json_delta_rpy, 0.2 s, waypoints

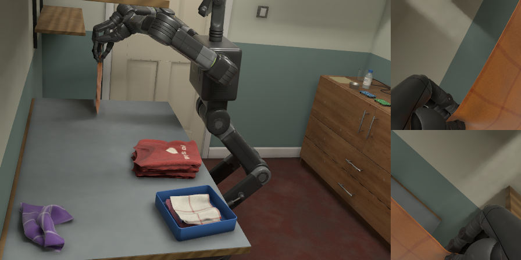R 524 -271 281, 14 5 -99, 97 20 14, 0, tips 14 40 126, 22 50 125, 4 48 127, -12 47 121, -27 49 109. L 523 -37 279, 22 16 -96, -89 43 -14, 0, tips 14 -45 124, 23 -54 127, 4 -52 126, -12 -47 121, -27 -49 109. Base. Camera 583 1817 784, -26 -88 -40, -97 23 13

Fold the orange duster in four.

{"right": {"position": {"x": -1.1, "y": -0.8, "z": 0.6}, "rotation": {"roll": -0.1, "pitch": 0.5, "yaw": 0.1}, "thumb": {"thumb_x": 1.1, "thumb_y": 13.2, "thumb_z": -4.7}, "index": {"index_x": -1.2, "index_y": -6.7, "index_z": -2.6}, "middle": {"middle_x": 0.6, "middle_y": -4.7, "middle_z": -2.3}, "ring": {"ring_x": 0.0, "ring_y": 0.4, "ring_z": 0.0}, "little": {"little_x": -0.2, "little_y": 0.9, "little_z": 0.0}}, "left": {"position": {"x": -0.5, "y": 0.4, "z": 0.9}, "thumb": {"thumb_x": 2.6, "thumb_y": -20.2, "thumb_z": -8.6}, "index": {"index_x": -2.8, "index_y": 15.1, "index_z": -5.6}, "middle": {"middle_x": 0.5, "middle_y": 6.2, "middle_z": -3.1}, "ring": {"ring_x": 0.1, "ring_y": 0.1, "ring_z": -0.3}, "little": {"little_x": 0.1, "little_y": -1.5, "little_z": 0.0}}, "base": {"forward": 0.1, "left": -0.2, "turn_left": -0.1}}
